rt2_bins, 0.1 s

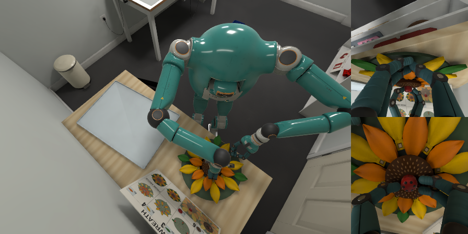R 505 -21 825, 0 -1 -100, 100 0 0, 33, tips 0 -26 130, 12 25 131, -12 24 131. L 419 103 809, 30 -43 -85, 83 56 1, 0, tips 0 8 144, 12 0 143, -12 -2 146. Base. Camera 651 -150 1711, -42 -10 -90, -13 99 -5

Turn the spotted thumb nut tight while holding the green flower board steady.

0 128 128 128 129 128 172 187 128 128 128 128 128 128 128 128 128 128 128 128 128 128 128 255 128 128 128 128 128 128 128 128 128 128 128 128
